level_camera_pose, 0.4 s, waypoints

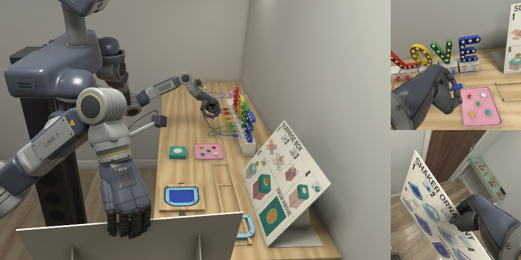R -98 445 429, -6 99 9, 51 11 -85, 0, tips 18 46 123, 20 59 125, 3 53 124, -11 47 119, -28 54 110. L 109 655 1341, 13 89 -43, -94 -3 -33, 1, tips 19 -35 106, 18 -57 108, 6 -45 63, -10 -43 56, -22 -42 51. Base. Camera 1667, 2 47 88, 100 -4 0
R475611357494599509551511415000t500500500i500500500m500500500r500500500l500500500 L527664585513589457406497467001t500500500i500500500m500500500r500500500l500500500 B500500500

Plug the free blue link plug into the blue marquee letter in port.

Rt493530482i499474487m501491495r501495498l501499500 L539667581532589467435496424000t502484491i504515490l501500500
